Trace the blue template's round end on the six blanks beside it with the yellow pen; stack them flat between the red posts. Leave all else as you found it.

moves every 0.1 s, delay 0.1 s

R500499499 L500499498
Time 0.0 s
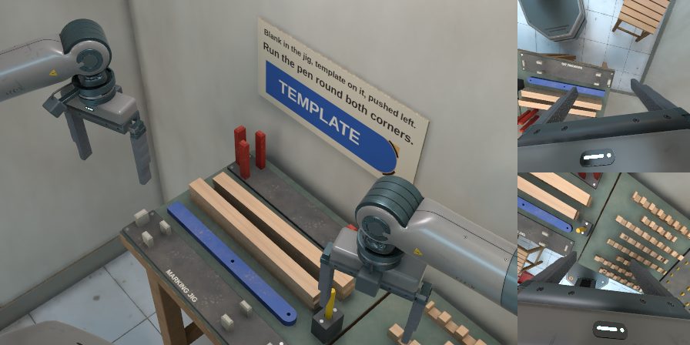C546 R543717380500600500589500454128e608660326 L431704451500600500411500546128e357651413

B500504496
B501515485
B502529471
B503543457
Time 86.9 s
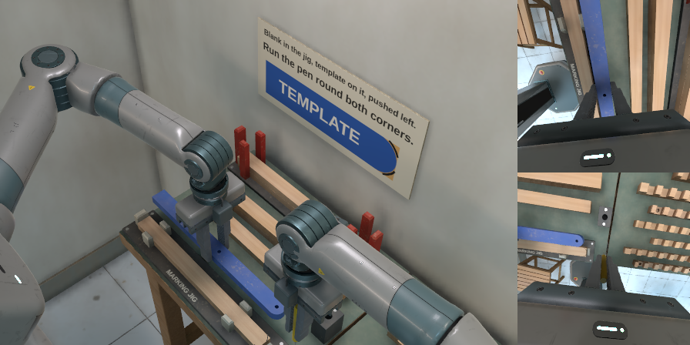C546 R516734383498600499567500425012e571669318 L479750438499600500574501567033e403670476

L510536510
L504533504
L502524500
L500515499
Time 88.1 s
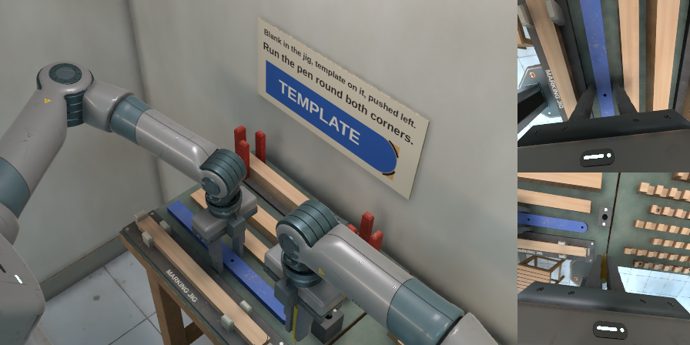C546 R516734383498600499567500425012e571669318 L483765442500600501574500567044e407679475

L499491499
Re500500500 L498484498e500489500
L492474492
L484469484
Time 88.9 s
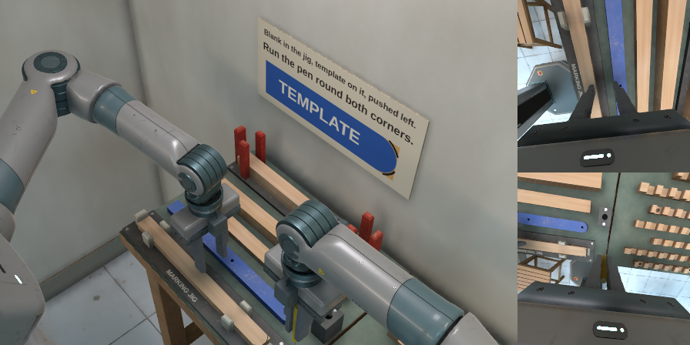C546 R516734383498600499567500425012e571669318 L473754433500600501574499567044e403673476

L485521485
L493519492
L498512497
hold
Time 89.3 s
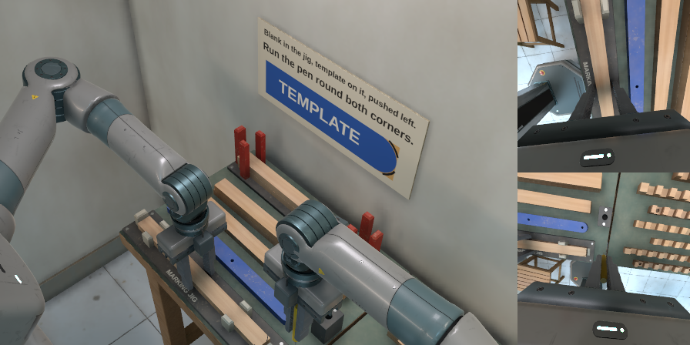C546 R516734383498600499567500425012e571669318 L469761428500600501574500567044e401677476

L500501499
L500499499500500500460
L500499499500500500460
L499499499500500500463
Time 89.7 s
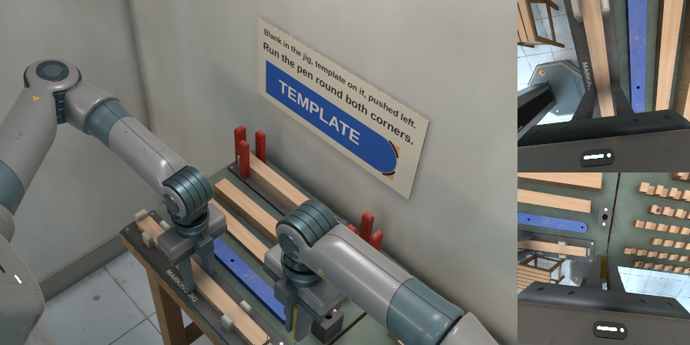C546 R516734383498600499567500425012e571669318 L469762428500600500574500567032e401678476

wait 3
L500497498
L500494498e503495499
L500489498e503491499
L500484498
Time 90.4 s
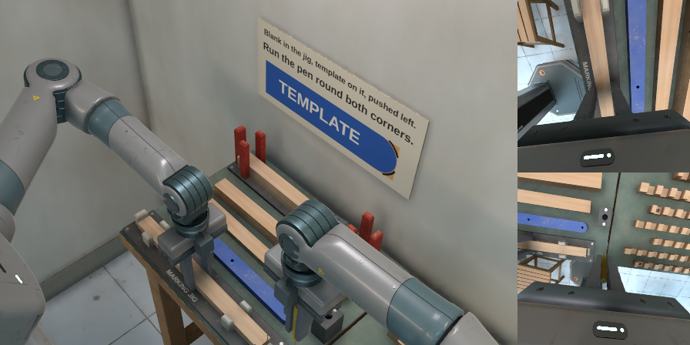C546 R516734383498600499567500425012e571669318 L469761428500600500574500567033e401678476

L500476499
L500469499
L503460502
L508454506
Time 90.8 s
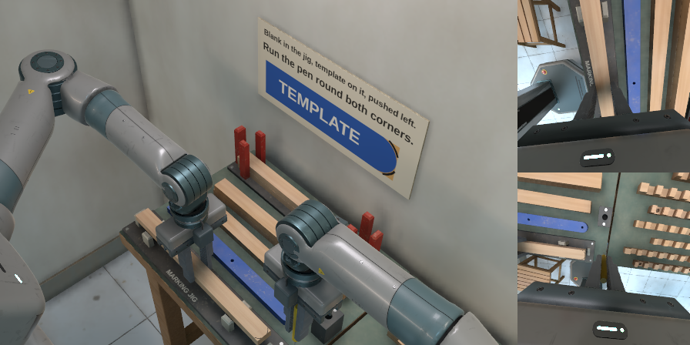C546 R516734383498600499567500425012e571669318 L469753428500600500574500567033e401673476

L521458517
L534466528e513482496
L544474537e520486495
L548477540
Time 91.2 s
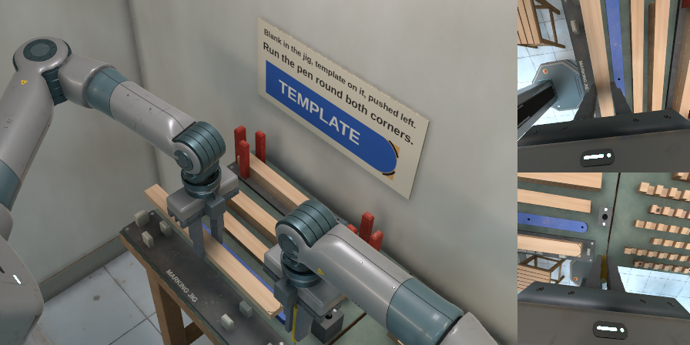C546 R516734383498600499567500425012e571669318 L476740435499600500574501567033e402666475

L549479541
L549481541
L549484542
L549488542e536498490
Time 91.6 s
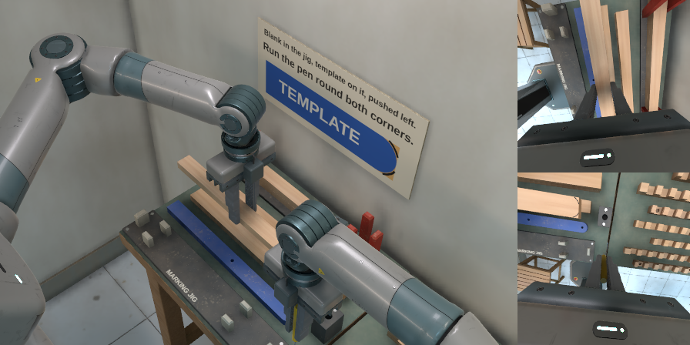C546 R516734383498600499567500425012e571669318 L493733450499600499574501567033e410663473

L550492543e539499488
L550496543e545500485
L548500541
L544502537
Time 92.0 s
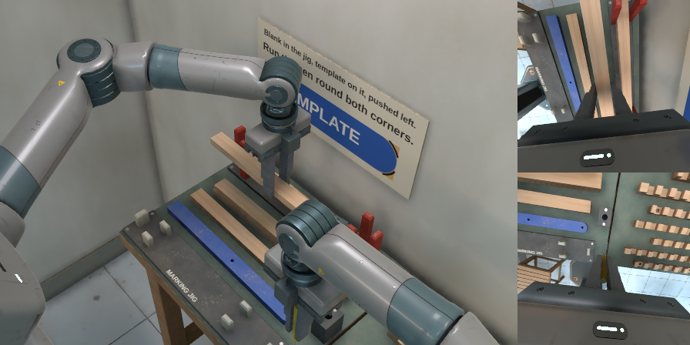C546 R516734383498600499567500425012e571669318 L510730465499600499574501567033e423662470

L534503528
L523502519
L511501510
hold
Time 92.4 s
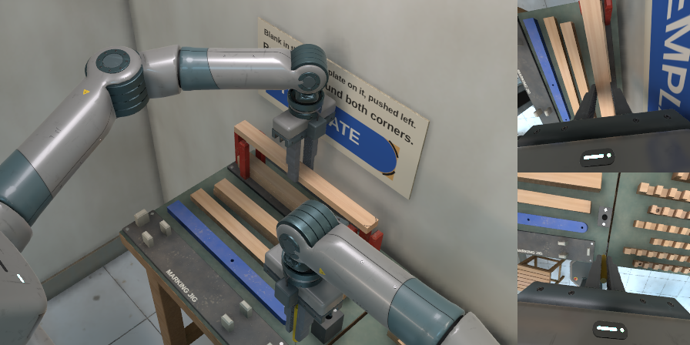C546 R516734383498600499567500426012e571669318 L521731475499600500574501567033e436664465

hold
hold
L499504500
L499510500
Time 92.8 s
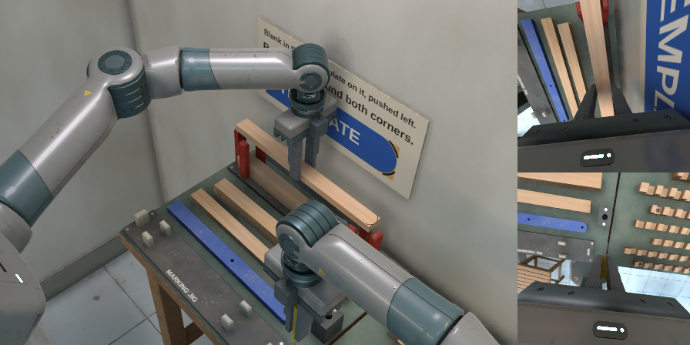C546 R516734383498600499567500425012e571669318 L522732476500600500574500567033e437665465

L499516500
L499520500
L499527499
L499534499e504519500
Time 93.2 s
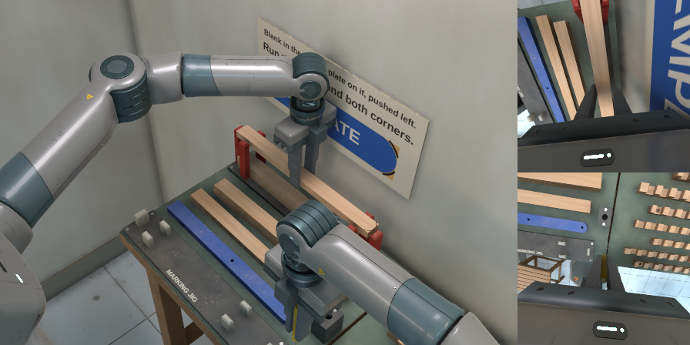C546 R516734383498600499567500425012e571669318 L522738476500600500574500567033e437667465

L499536499e506517499
L499533499e504518499
L499524499e504514498
L499515499
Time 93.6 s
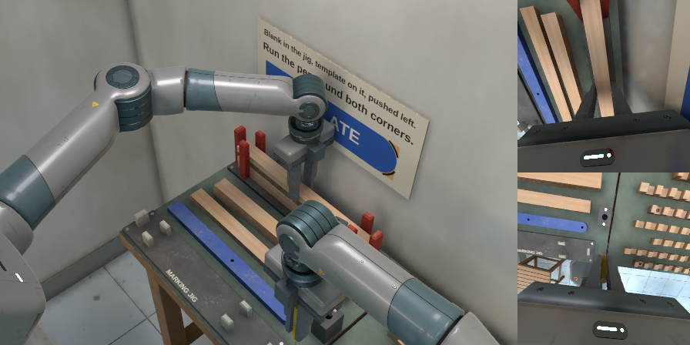C546 R516734383498600499567500425012e571669318 L522750476500600500574500567033e437673466

hold
hold
hold
hold
L499500499500500500511
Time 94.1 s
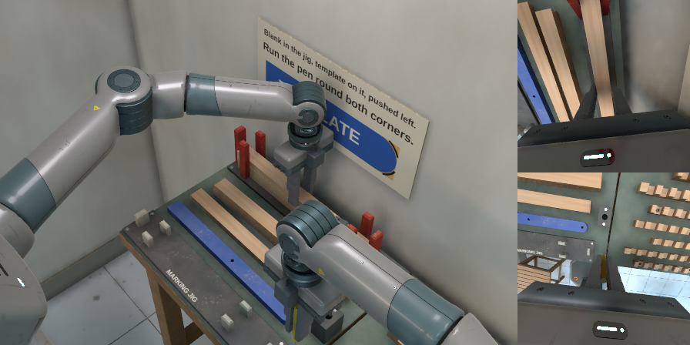C546 R516734383498600499567500425012e571669318 L522753476500600500574500567033e437675466

hold
hold
hold
L500495499
L500489499
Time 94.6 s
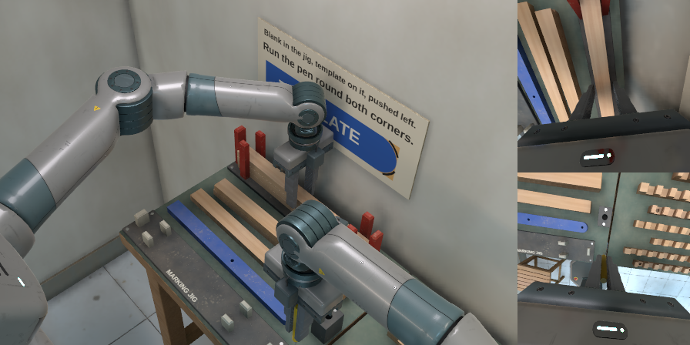C546 R516734383498600499567500425012e571669318 L522753476500600500574500567044e437675466

L497480496
L493473490
L486475480500499500500
L478486468
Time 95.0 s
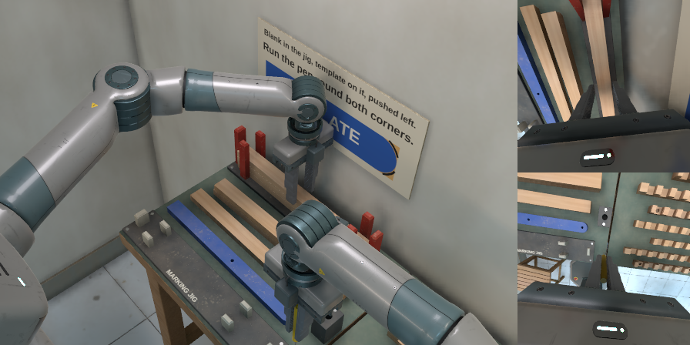C546 R516734383498600499567500425012e571669318 L521748475500600500574500567044e436673466

L472498460500499500500e480494509
L471505460
L476505466
L482504475499499500500
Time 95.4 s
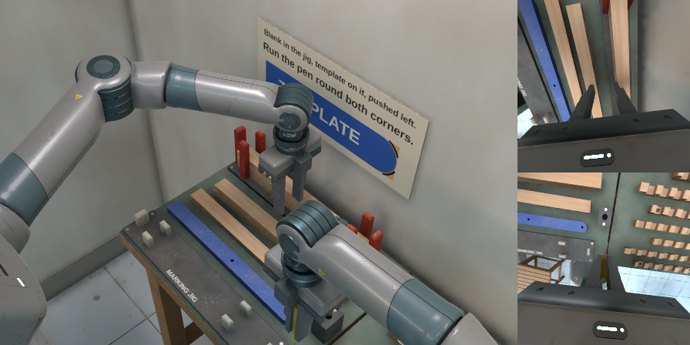C546 R516734383498600499567500425012e571670318 L513745463500600501573499568044e428669469

L489502484
hold
L498500496
hold
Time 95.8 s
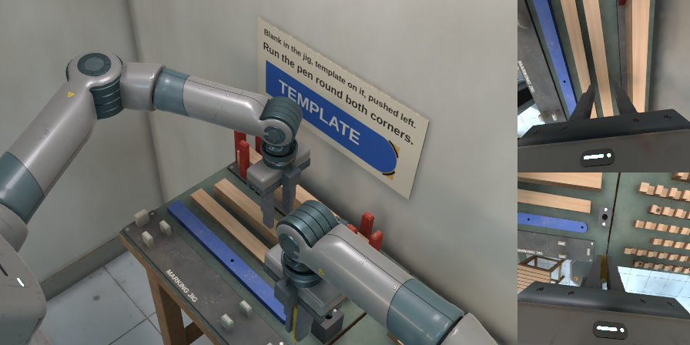C546 R516734383498600499567500425012e571670318 L509747457500600501573499569044e425670470

hold
hold
L500506499e505501499
L501514498
L501524498
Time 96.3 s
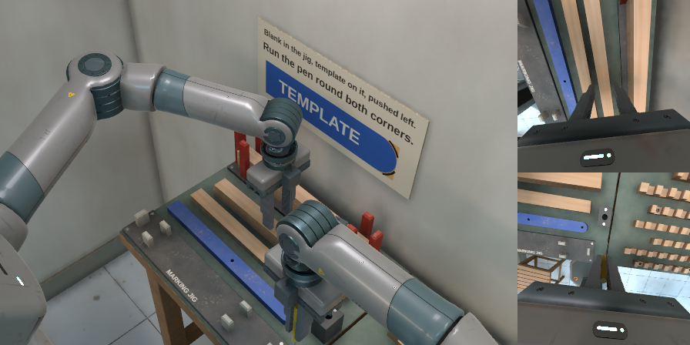C546 R516734383498600499567500425012e571669318 L509748456500600500573500569044e425670470

L501531497
L501529497
L501522498500500500500
hold
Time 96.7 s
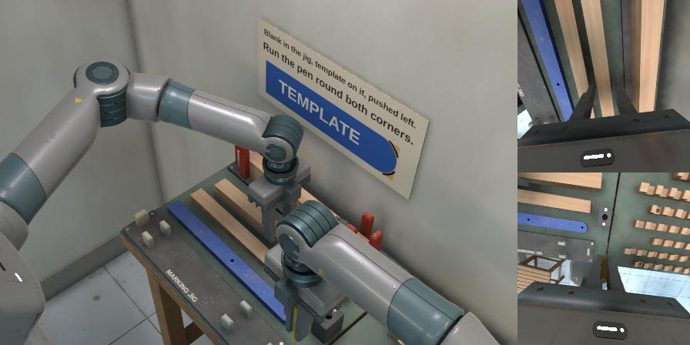C546 R516734383498600499567500425012e571669318 L510758456500600500573500569044e427674470

L500504499
hold
L500500499500500500460
L499499499500500500460
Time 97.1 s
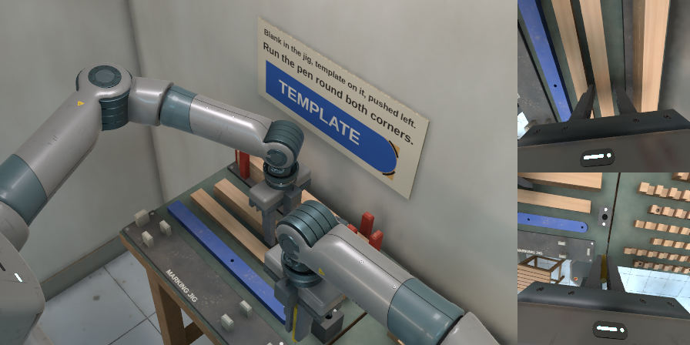C546 R516734383498600499567500425012e571669318 L510760456500600500573500569044e427676470

L499499499500500500460
L499499499500500500490
L499499499500500500490
L499499499500500500490
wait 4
L499493499
L499487499
L497478498
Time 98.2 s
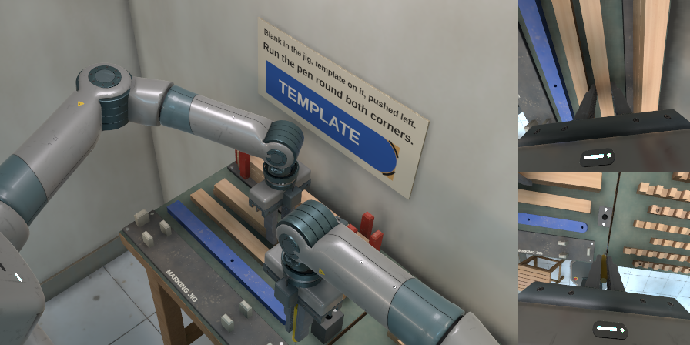C546 R516734383498600499567500425012e571669318 L510760456500600500573500569033e427676470

L492473494
L479475486e485486505
L464483476500501500500e475487508
L451492469e467490510
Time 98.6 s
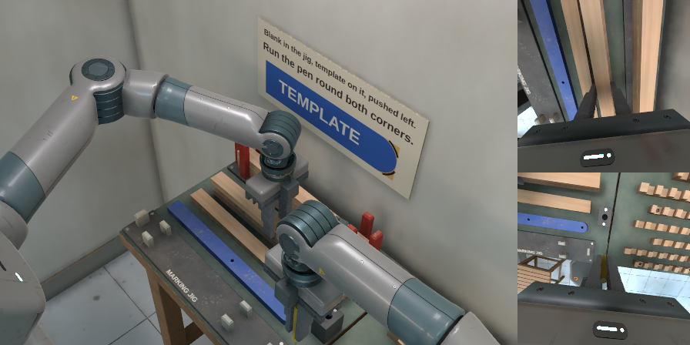C546 R516734383498600499567500425012e571669318 L507752454500600500573500569033e424672471

L444496464
L441498462499501501500
L441499462
L444500463500501501500
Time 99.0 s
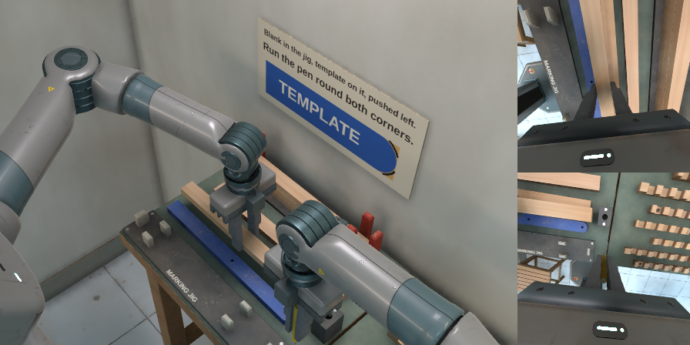C546 R516734383498600499567500425012e571669318 L490750442500600501573499568033e412669474

L448500466500501501500
L460501472e483500503
L472502480
L486502488
